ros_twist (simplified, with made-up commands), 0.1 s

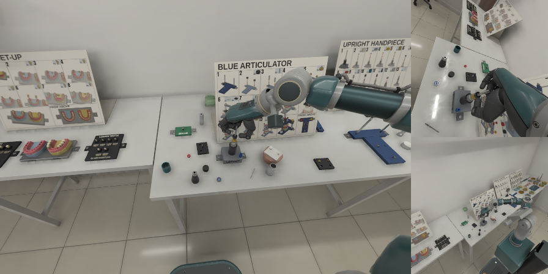R 473 -141 121, 0 0 -100, 47 88 0, 13, tips 17 27 107, 17 67 108, 6 44 74, -10 41 65, -22 39 59. Base. Head -6 49. Camera 131 -12 520, 65 -6 -75, -10 -100 0

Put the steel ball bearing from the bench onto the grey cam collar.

twist: {linear: {x: -0.002, y: 0.001, z: 0.125}, angular: {x: 0.00, y: 0.00, z: 0.00}}
gripper: {position: 0.013}
thumb: {thumb_x: 0.000, thumb_y: 0.000, thumb_z: 0.000}
index: {index_x: 0.000, index_y: 0.000, index_z: 0.000}
middle: {middle_x: 0.000, middle_y: -0.002, middle_z: 0.011}
ring: {ring_x: 0.000, ring_y: -0.010, ring_z: 0.003}
little: {little_x: 0.000, little_y: 0.000, little_z: 0.000}
cmd_vel: {linear: {x: 0.000, y: 0.000}, angular: {z: 0.00}}
head: {pan: 0.00, tilt: 0.00}
